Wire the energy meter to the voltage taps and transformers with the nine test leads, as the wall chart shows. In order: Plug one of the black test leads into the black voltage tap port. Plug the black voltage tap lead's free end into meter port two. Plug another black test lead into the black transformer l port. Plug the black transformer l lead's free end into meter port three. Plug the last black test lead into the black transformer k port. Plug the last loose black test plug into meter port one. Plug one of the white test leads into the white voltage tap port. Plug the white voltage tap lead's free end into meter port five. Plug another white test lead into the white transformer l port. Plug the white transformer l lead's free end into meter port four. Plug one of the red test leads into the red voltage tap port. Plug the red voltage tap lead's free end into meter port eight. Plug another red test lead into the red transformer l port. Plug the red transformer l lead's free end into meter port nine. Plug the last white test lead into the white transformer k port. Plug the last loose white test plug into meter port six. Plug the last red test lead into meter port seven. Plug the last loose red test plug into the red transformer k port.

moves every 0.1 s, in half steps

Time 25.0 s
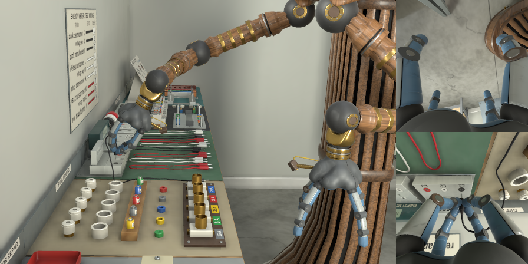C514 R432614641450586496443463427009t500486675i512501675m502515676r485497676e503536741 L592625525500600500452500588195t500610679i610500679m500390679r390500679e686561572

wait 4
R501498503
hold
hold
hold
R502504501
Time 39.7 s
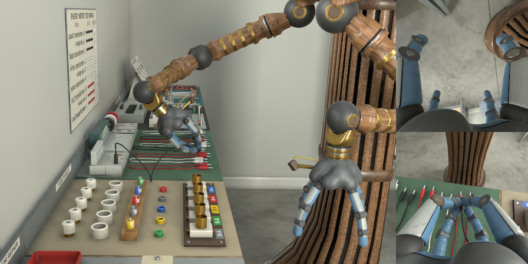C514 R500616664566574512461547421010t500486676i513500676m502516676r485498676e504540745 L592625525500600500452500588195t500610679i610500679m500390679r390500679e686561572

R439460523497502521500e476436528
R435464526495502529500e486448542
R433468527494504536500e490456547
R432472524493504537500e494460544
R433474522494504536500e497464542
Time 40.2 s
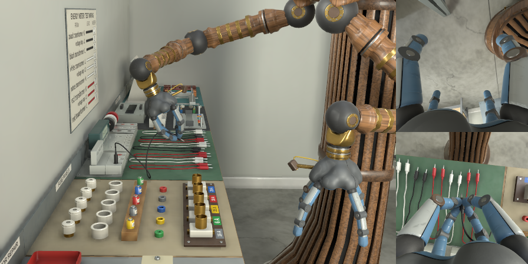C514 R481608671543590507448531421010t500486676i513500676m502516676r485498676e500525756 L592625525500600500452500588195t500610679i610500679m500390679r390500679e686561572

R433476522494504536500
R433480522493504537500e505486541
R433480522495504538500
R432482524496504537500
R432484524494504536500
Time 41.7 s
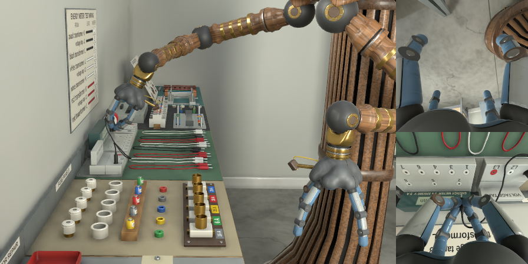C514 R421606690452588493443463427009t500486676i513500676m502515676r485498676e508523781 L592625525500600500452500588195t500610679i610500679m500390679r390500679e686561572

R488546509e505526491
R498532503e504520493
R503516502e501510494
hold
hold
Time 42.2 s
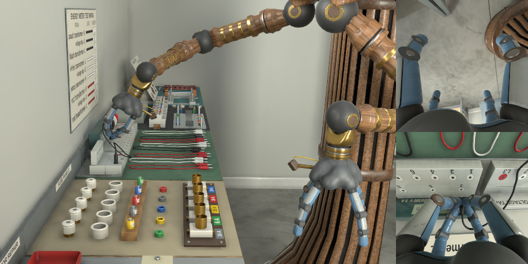C514 R419614691452587493443463427009t500486676i513500676m502515676r485498676e509527780 L592625525500600500452500588195t500610679i610500679m500390679r390500679e686561572

hold
R502508501501502498500
R502514501503502495500
R503514502503502495500
R503512502
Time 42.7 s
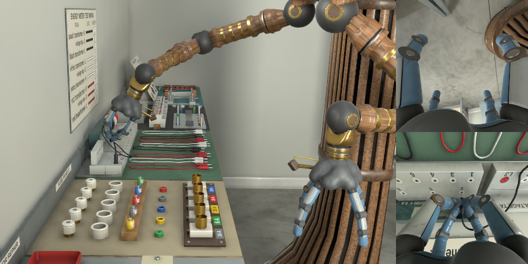C514 R419617691454589495441465427009t500486676i513500676m502515676r485498676e508527778 L592625525500600500452500588195t500610679i610500679m500390679r390500679e686561572

R503510502
R501508503
hold
R503502502
hold
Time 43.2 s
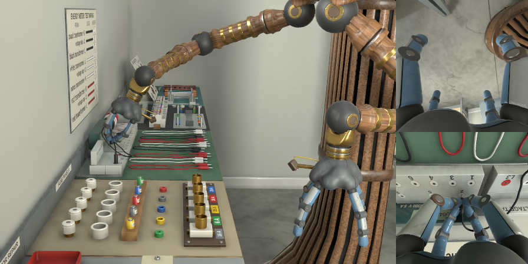C514 R419619691454589495441465427009t500486676i513500676m502515676r485498676e508529777 L592625525500600500452500588195t500610679i610500679m500390679r390500679e686561572

hold
hold
R501504503
R501508503
R503510502
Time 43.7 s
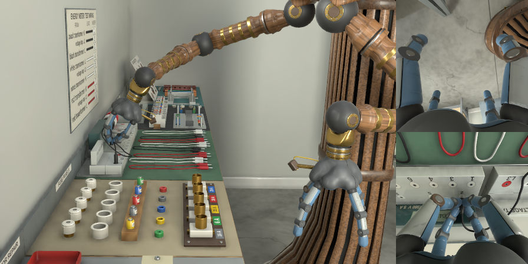C514 R419620691454589495441465427009t500486676i513500676m501515676r485498676e508529777 L592625525500600500452500588195t500610679i610500679m500390679r390500679e686561572

R503510502
R501510503
R501512503
R503514502
R503514502
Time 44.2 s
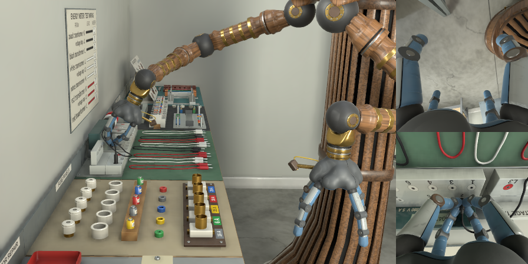C514 R419622691454589495441465427009t500487676i513500675m501515676r485498676e509531776 L592625525500600500452500588195t500610679i610500679m500390679r390500679e686561572

R503516504499500502500
R503516504
R503516504
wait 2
R501512503t500510493i482499488m499479486r520501487
R503510504t500500498i495499496m499493494r507501495
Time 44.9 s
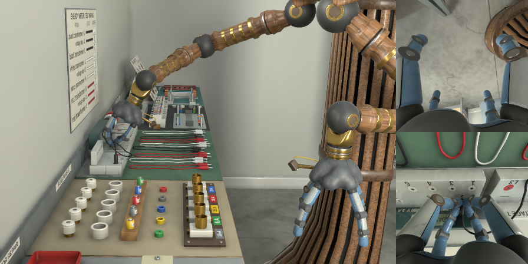C514 R419622691453588495442464427009t500487675i512501675m502516676r485499676e509532777 L592625525500600500452500588195t500610679i610500679m500390679r390500679e686561571

R503508502t500488503i511499502m498508501r492501501
R503504502t500484504i517499504m498513503r486501503
R503496502t500484504i518498505m499514504r485502504
R505488503t500484505m500509502r491501502
R507482504498498499500t500486505i508499503m500505501r497500501
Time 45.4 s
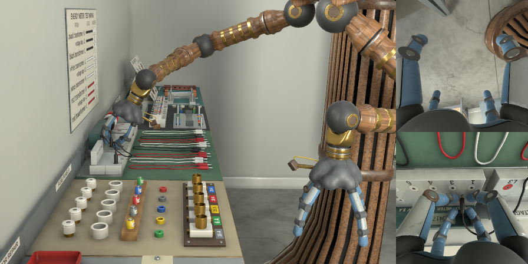C514 R419621691453588495441465427036t500474677i528500678m500529679r470500679e509531777 L592625525500600500452500588195t500610679i610500679m500390679r390500679e686561572

R506472506t500496503i500500501m500498500r503500500
R510456510t500507498i490500496m500490496r510500496
R519444520t500523489i471500484m500472485r527500485e501468530
R538446539500500496500t500503500i498500501m500499501r501500501e511464550
R557456559502500488500t500502499i497500499m499496498r503500499e520468559
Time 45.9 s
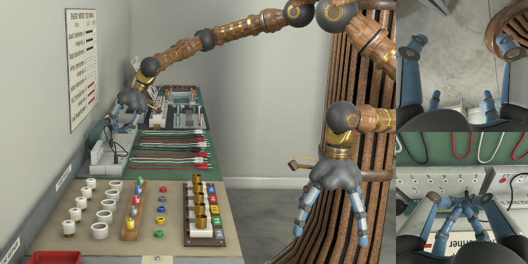C514 R426609697455589494441466427018t500479676i517500674m500517674r484500674e511525786 L592625525500600500452500588195t500610679i610500679m500390679r390500679e686561572

R568472572503498479500t500509495i488500493m500486492r513500493e527472563
R570486575504498472500t500496503i507500504m500507504r492500504e526474556
R572496576503498470500t500492505e528478552
R572504576504496468500e528482548
R570506575504496468500m500506502e527484542
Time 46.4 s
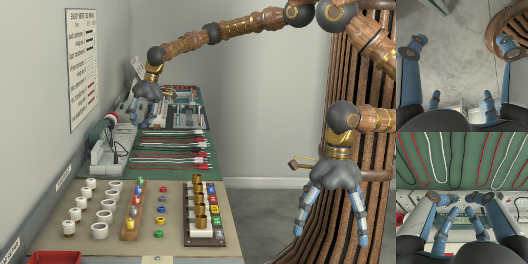C514 R446607717479598497437484424030t500475679i524500679m500524679r475500679e519519802 L592625525500600500452500588195t500610679i610500679m500390679r390500679e686561572

R572506576504498468500e527488538
R572508576504498468500i501500500e528490536
R572510576504496468500e527492533
R572514576505496466500e524496527
R569516577505498466500e525498525
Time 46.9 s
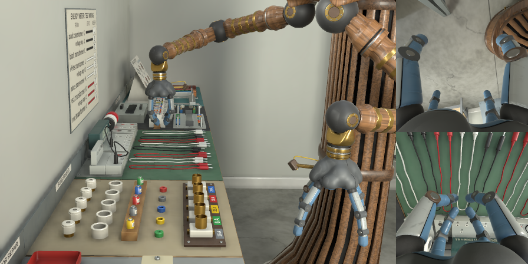C514 R466610738508600500437505422032t500474679i525500679m500526679r474500679e528516813 L592625525500600500452500588195t500610679i610500679m500390679r390500679e686561571

R568518576504498468500e522500522
R568520574504498468500e522500522
R568522574504498468500
R566524571505496471500
R558524560503498479500
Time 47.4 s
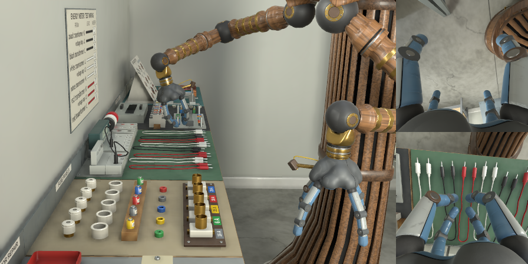C514 R485616758534594504443524421032t500474679i525500679m500526679r474500679e535517819 L592625525500600500452500588195t500610679i610500679m500390679r390500679e686561571

R548522549502500488500
R535516535501500494500
R526512523e511500509
R514506512
hold
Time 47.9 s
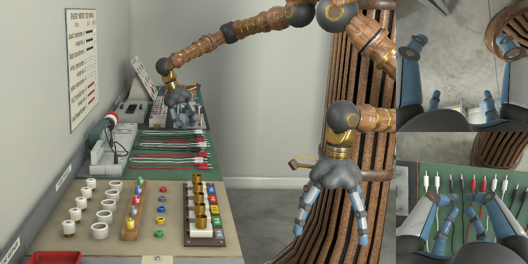C514 R492620765538592504444526422032t500474679i525500679m500526679r474500679e541518824 L592625525500600500452500588195t500610679i610500679m500390679r390500679e686561571

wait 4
R503498499
hold
R503500499
hold
hold
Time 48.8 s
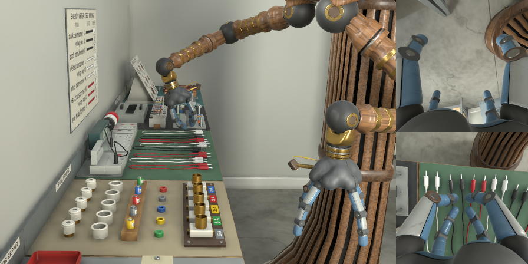C514 R492620765538592504444526422032t500474679i525500679m500526679r474500679e541518824 L592625525500600500452500588195t500610679i610500679m500390679r390500679e686561571

R515498502500498500500
R530500503501498498500
R545502505501496498500
R554508505501496498500
R552524506502496497500e519508511
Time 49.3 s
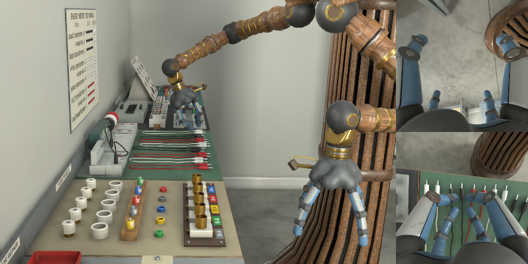C514 R499620766539592505446527420032t500474679i525500679m500526679r474500679e546518827 L592625525500600500452500588195t500610679i610500679m500390679r390500679e686561571

R544540504502496497500e511512504
R526544503
R512540502
R504530500
R503518499
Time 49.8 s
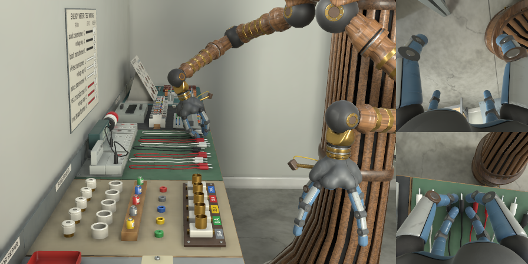C514 R507631767540591507448529420032t500474679i525500679m500525679r474500679e548523826 L592625525500600500452500588195t500610679i610500679m500390679r390500679e686561571

hold
R503504499
Rt500503500i497500500m499499501r502501501
Rt500506500i495500500m499497501r504501501
Ri494500500m499496501
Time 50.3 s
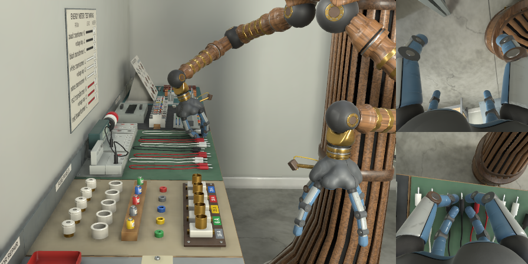C514 R507632767540592507448529420027t500477679i523500679m501523679r477499679e548524826 L592625525500600500452500588195t500610679i610500679m500390679r390500679e686561571

R504504500t500506500i494500500m499496500r505501500
Rt500506500i494500500m499495500r505501500
Rt500506499i494500499m499500500r500501500
Rt500506499i494500499
Rt500502499i496500498m499496498r504502498
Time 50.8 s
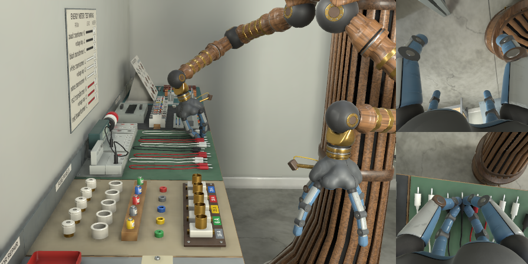C514 R507632767540592507448529420014t500486679i515500679m501519679r481498679e548524826 L592625525500600500452500588195t500610679i610500679m500390679r390500679e686561571

Rt500503497i494500496m499492496r509502496
Rt500502498m499492497
hold
hold
R502502501
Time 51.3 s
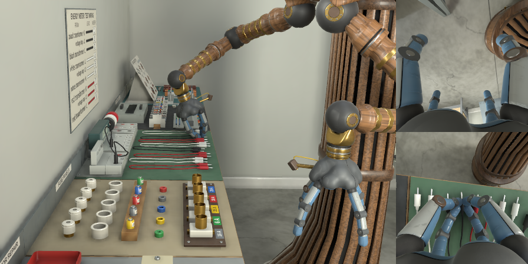C514 R507632767540591507448529420010t500488677i514499678m502518678r482498678e548524826 L592625525500600500452500588195t500610679i610500679m500390679r390500679e686561571

Rm497494497
R502504501
hold
Rt500502499r506502497
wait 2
R503496502
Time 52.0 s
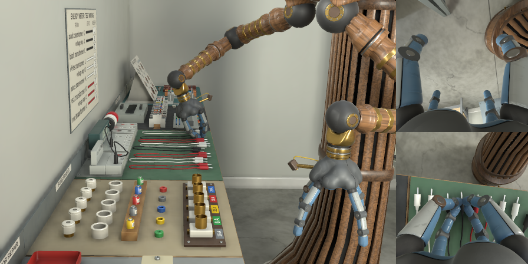C514 R507632767540591507448529420010t500488677i514499678m502517678r483498678e547524826 L592625525500600500452500588195t500610679i610500679m500390679r390500679e686561571

R503490504
R502480513500498500500t500501499i496500498
R503472524499498497500i496500498m498495497
R501472539500498496500
R500476553501498494500
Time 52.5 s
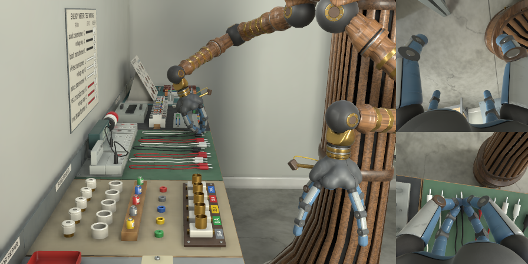C514 R507627772542591508450530419009t500488676i512500677m503517677r483497678e550521829 L592625525500600500452500588195t500610679i610500679m500390679r390500679e686561571

R501486560502498492500e506478510
R501496560502498492500e503484506
R502504549e506492506
R503510536501498498500
R502512522
